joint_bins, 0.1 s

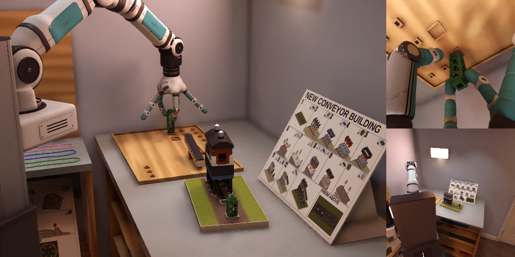R joints 4 54 73 5 49 -55, 730 -30 89, 6 6 -100, 66 74 8, 44, tips 0 -29 146, 112 -36 129, 18 24 147, -18 24 147, -113 -37 129. Torso joints 763. Base. Camera -912 -1141 661, 81 50 -30, 52 -85 -2

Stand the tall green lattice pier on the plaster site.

128 128 128 128 128 128 65 128 128 128 128 128 128 128 128 128 128 128 128 128 128 128 128 128 128 128
